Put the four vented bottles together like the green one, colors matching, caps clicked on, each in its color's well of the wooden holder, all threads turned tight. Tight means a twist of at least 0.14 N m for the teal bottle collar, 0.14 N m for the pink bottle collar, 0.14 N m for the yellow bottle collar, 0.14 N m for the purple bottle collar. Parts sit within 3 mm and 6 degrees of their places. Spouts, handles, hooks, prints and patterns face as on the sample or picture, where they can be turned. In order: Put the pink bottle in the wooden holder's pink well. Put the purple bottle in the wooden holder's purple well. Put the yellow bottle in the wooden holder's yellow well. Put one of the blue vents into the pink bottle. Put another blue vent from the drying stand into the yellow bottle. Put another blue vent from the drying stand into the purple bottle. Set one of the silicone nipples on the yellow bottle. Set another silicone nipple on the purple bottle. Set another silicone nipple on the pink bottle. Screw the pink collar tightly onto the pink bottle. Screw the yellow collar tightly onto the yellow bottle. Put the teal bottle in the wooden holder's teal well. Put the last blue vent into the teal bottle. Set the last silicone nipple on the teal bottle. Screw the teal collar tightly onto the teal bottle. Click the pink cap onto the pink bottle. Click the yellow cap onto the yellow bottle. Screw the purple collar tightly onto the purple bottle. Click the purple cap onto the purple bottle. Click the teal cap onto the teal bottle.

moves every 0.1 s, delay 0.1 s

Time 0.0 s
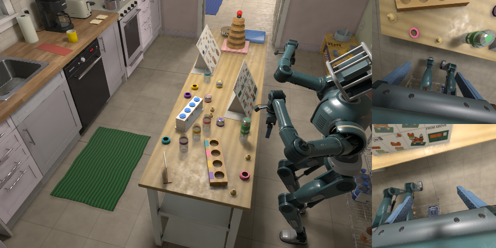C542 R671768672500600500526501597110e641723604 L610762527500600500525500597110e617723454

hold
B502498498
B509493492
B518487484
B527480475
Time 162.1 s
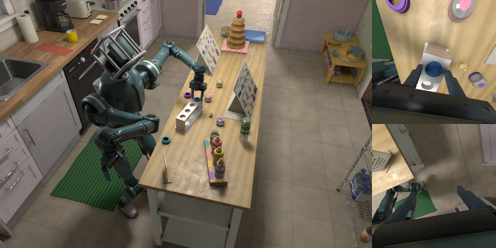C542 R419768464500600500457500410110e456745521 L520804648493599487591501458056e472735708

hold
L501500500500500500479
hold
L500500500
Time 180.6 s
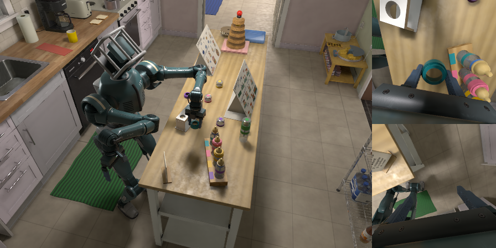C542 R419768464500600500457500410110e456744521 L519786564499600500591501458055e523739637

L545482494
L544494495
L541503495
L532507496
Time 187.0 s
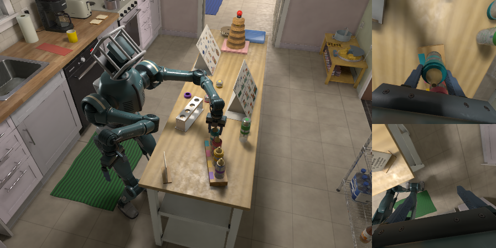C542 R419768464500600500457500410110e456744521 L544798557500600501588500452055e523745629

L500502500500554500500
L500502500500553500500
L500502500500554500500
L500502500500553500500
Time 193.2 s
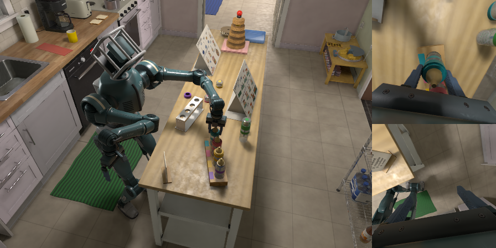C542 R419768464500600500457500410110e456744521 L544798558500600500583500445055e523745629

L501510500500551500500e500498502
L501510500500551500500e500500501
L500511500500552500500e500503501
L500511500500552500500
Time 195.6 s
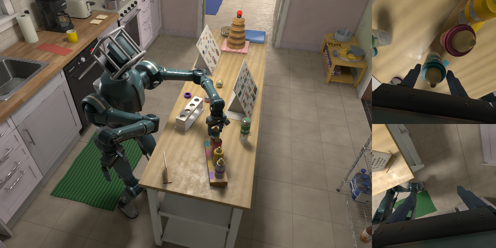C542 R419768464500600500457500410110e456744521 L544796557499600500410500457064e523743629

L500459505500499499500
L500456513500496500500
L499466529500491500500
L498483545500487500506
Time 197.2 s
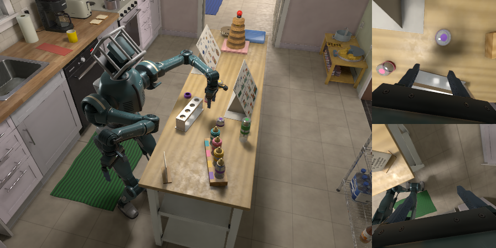C542 R419768464500600500457500410110e456744521 L543798632499600500464500407070e498742692

L498518553500484500500
L498517553500484500500
L499516553501485500500
L498517553501485500500
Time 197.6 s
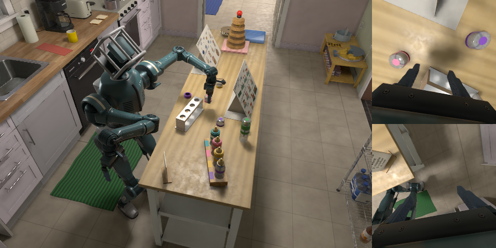C542 R419768464500600500457500410110e456744521 L542805655499600500487500401070e485740702

L498516551500485500500
L499514546500487500500e481500510
L499511535500490500500
L500507522500493499500
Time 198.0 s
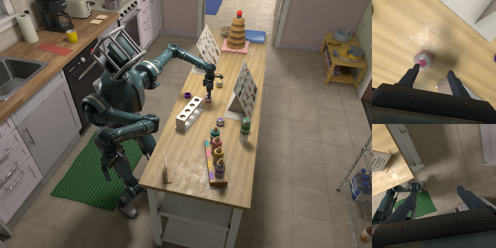C542 R419768464500600500457500410110e456744521 L542811675499600500506500400070e476740706

L499503511
hold
hold
hold
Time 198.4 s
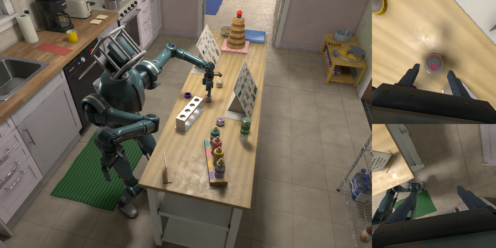C542 R419768464500600500457500410110e456744521 L542812677500600500509500400070e475739706

hold
hold
L501500499
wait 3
L500512500
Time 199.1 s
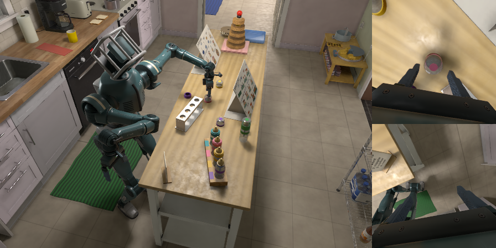C542 R419768464500600500457500410110e456744521 L542812677500600500509500400070e475739706

L500524500
L499529500
L500526500
L500519500
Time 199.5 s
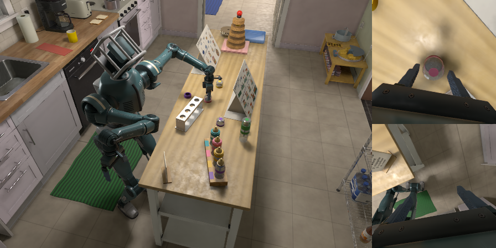C542 R419768464500600500457500410110e456744521 L542823677500600500509500400070e478740705

L500512500
L500506499
L500502500
hold
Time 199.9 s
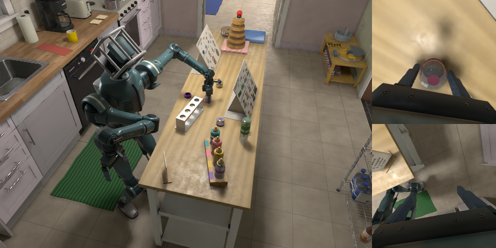C542 R419768464500600500457500410110e456744521 L542826677500600500509500400070e479740704

L500500500500500500482
hold
hold
hold
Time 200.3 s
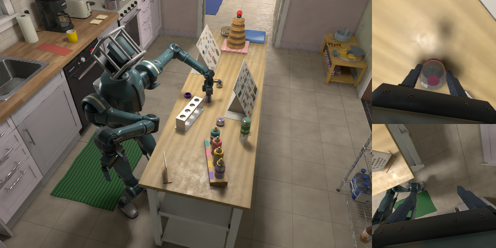C542 R419768464500600500457500410110e456744521 L542826677500600500509500400055e480740704

L500498500
L500489498500499500500
L500479494500498500497
L500473479500494500500
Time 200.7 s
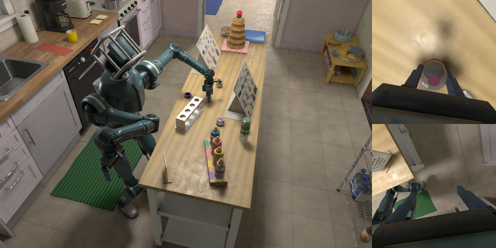C542 R419768464500600500457500410110e456744521 L542823677500600500510500401054e478739705

L501472463500489501500
L503475452500486501500
L503478449500485500500
L502479448500485500500
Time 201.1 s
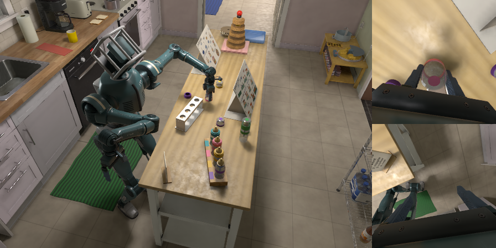C542 R419768464500600500457500410110e456744521 L543812660499600500526500404054e484740702

L502480448500485500500
L502480448500485500500
L502480448500485500500
L502479448500484500500
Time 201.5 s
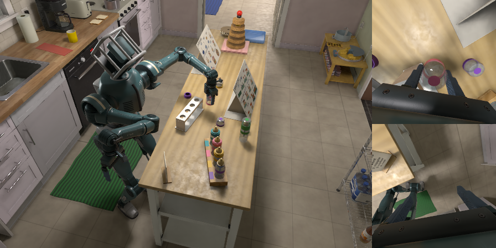C542 R419768464500600500457500410110e456744521 L543802635500600501549501413054e496742693

Re501500500 L502480448499485500500e531497470
L502480448499485500500
L503479449500485500500
L502479448500485500500
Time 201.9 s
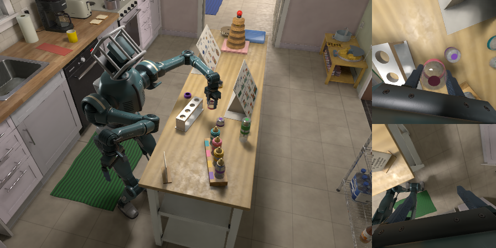C542 R419768464500600500457500410110e456744521 L544794615500600500566500424054e509741679

L502479448500485500500
L502479448500484500500
L502479449499484500500
L502478449499485500500
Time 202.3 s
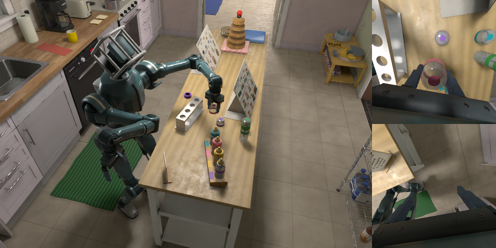C542 R419768464500600500457500410110e456744521 L544785593500600501581501442054e519738660

L502479449500485500500
L502485447500485500500
L502491446500485499500e506491447
L503496445500484499500e502492446
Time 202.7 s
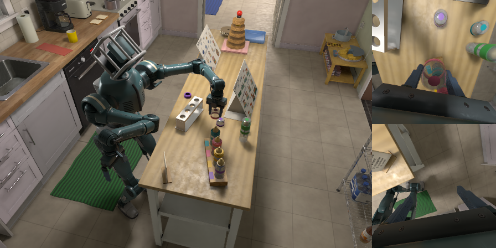C542 R419768464500600500457500410110e456744521 L545777568499600501593501464054e523734638

L503500445499484499500e498494446
L502505448499485500500
L502507453499487500500
L502507465500490499500
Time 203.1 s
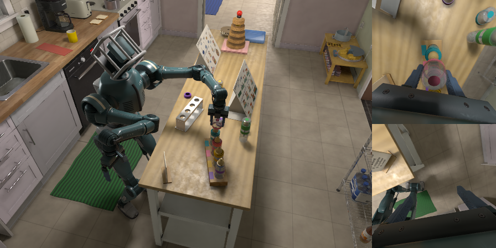C542 R419768464500600500457500410110e456744521 L546778548499600501599501483054e520733615

L502505477500493499500
L501503489
hold
hold
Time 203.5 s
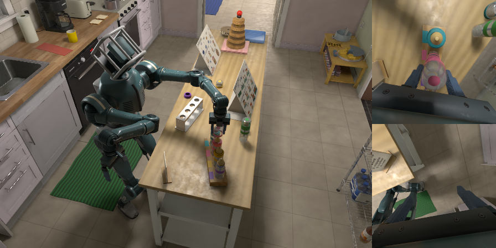C542 R419768464500600500457500410110e456744521 L546780539500600501600500492054e518733608

hold
hold
hold
L500500501
hold
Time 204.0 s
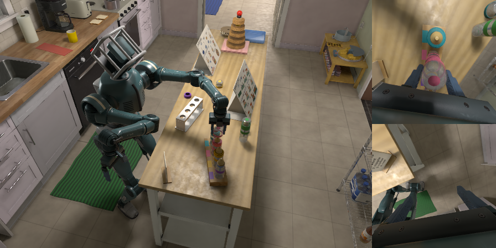C542 R419768464500600500457500410110e456744521 L546780539500600500600500492054e518733608

hold
hold
L500510495
L500521491
L499525493
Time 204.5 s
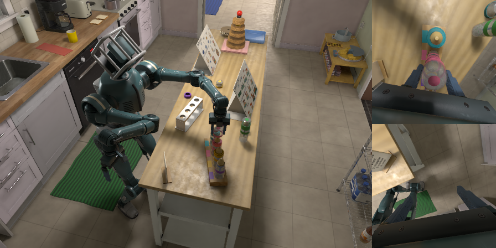C542 R419768464500600500457500410110e456744521 L546783538500600500600500492054e518735607

L500521498
L500516500
L500511500
hold
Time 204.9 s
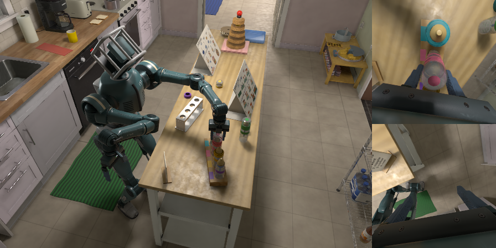C542 R419768464500600500457500410110e456744521 L546792537500600500600500491054e518739606

L500501500
L500501500500500500490
hold
hold
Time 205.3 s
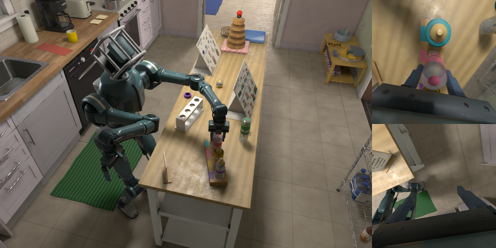C542 R419768464500600500457500410110e456744521 L546792537500600501600500492055e518739606

hold
L500502500
L500504500
L500506500
L500509500
L501512500
L501514500
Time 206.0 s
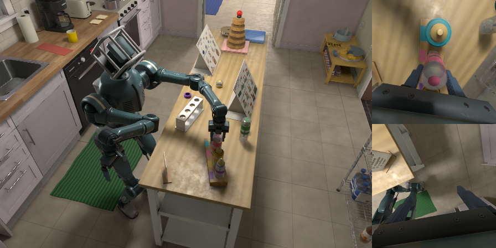C542 R419768464500600500457500410110e456744521 L546792537501600500600499492054e518739606

L500515501
L500515500
hold
hold
L501510500
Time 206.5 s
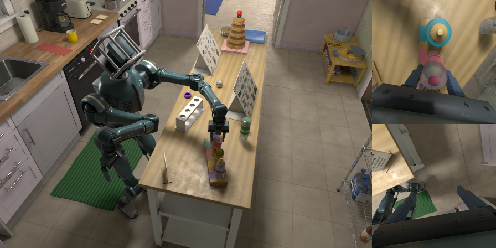C542 R419768464501600500457500410110e456744521 L546792537501600500600499492054e518739606

L501505500
L500500500
L500496500
L500494500
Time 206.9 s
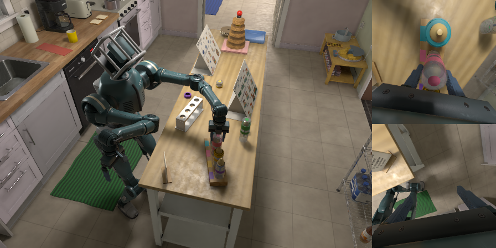C542 R419768464500600500457500410110e456744521 L546792537500600501600500492054e518739606

L500493500
L500496500
hold
hold
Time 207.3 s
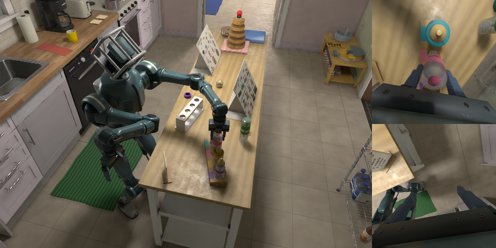C542 R419768464500600500457500410110e456744521 L546790537500600500600500492054e518738606

L500503500
L500506500
L500506500
L500503500500500500510
L500501500500500500509
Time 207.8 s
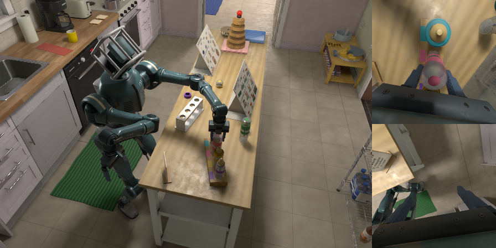C542 R419768464500600500457500410110e456744521 L546792537500600501600500492054e518739606

hold
hold
L500498500
L500487500
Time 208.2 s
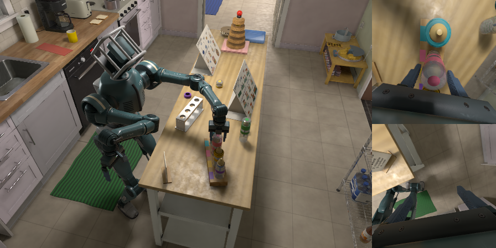C542 R419768464500600500457500410110e456744521 L546791537500600501600500492063e518739606

L500474501500499500500
L500464509499497500500
L502463520499494500506
L504474535498490500500
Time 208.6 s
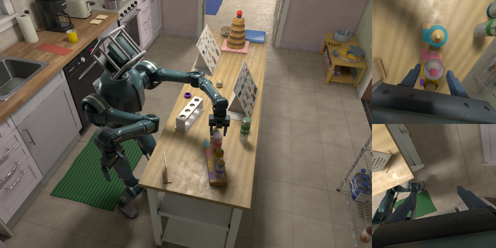C542 R419768464500600500457500410110e456744521 L546778541500600500600500496064e519733611

L505488547498486500500
L506499552498484500500
L506504553498484500500
L505507552498485500500
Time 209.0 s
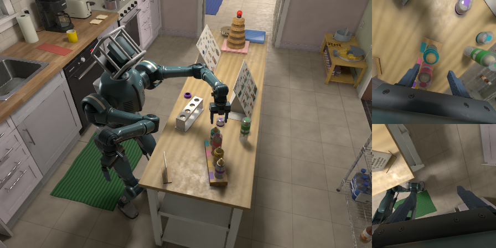C542 R419768464500600500457500410110e456744521 L549776565501600496598499521069e523733634

L505508553498484500500
L506509553498484500500
L506510553498485500500
L506511552498485500500
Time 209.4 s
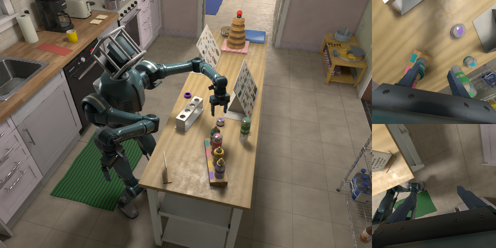C542 R419768464500600500457500410110e456744521 L551780585503600493592500540069e520737657

L505510551498485499500
L506510552498484499500
L506510552498484499500
L506510553499485499500
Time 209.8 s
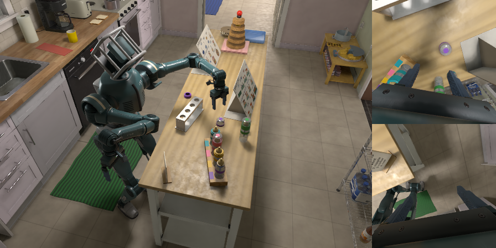C542 R419768464500600500457500410110e456744521 L554784607506599491580501561069e511740676

L506510553499485498500
L506510552498485498500
L505511552499484499500
L506511553499484498500
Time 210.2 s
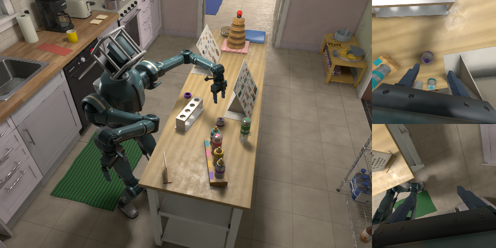C542 R419768464500600500457500410110e456744521 L557788630511599491564500577069e500741690

L506511552499485498500
L506511553499485498500
L506511552499485498500
L506512552499485498500
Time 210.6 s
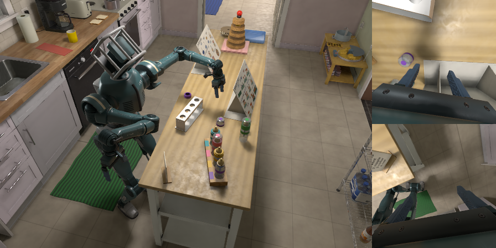C542 R419768464500600500457500410110e456744521 L560794655517598492542500591069e489740699

L506514552499485498500e480501513
L506514552500485498500e482502511
L506514553500484497500e484501509
L506513552500484497500e487499508
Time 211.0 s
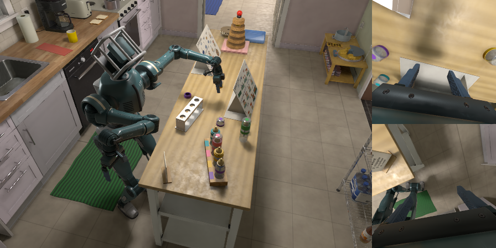C542 R419768464500600500457500410110e456744521 L563800678522598496520500598069e481741704

L506514552500485498500e491500505
L506514553500485498500e493500503
L506514553500485497500e497501503
L505513553500485497500e499501502
